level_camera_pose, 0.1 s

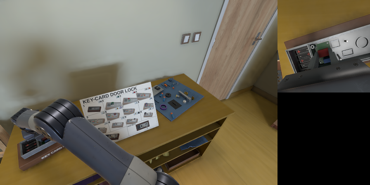R -524 662 408, -14 97 18, 79 0 62, 33. Base. Camera 734, 0 64 77, 100 0 0
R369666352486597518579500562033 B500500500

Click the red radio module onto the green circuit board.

R369669352486597518579500562000
